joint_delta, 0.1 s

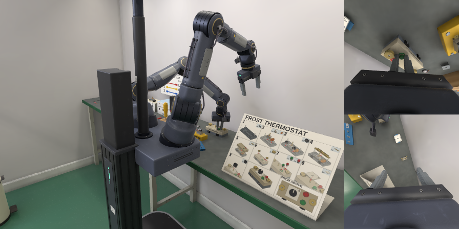R joints -48 14 -47 98 -14 53 -68, 488 -239 361, 34 -3 -94, 90 -26 34, 84. L joints -15 73 17 75 -71 59 -62, 559 6 55, 25 26 -93, -72 69 0, 13. Torso joints 582. Base. Camera -572 -877 612, 60 73 -31, 77 -64 0

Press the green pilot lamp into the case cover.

R498498500499499503501500 L502495503503505499494495 B500500500
